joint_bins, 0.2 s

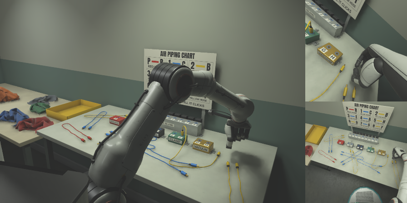R joints 38 35 81 23 39 -58, 695 -380 61, 3 3 -100, 98 -20 2, 0, tips 24 54 154, 26 80 156, 9 62 106, -14 57 94, -30 55 85. Torso joints 471. Base. Camera -350 -231 596, 93 21 -30, 23 -97 1

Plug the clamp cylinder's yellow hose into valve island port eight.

125 126 130 126 126 133 0 128 128 128 128 128 128 128 128 128 128 128 128 128 128 128 128 128 128 128
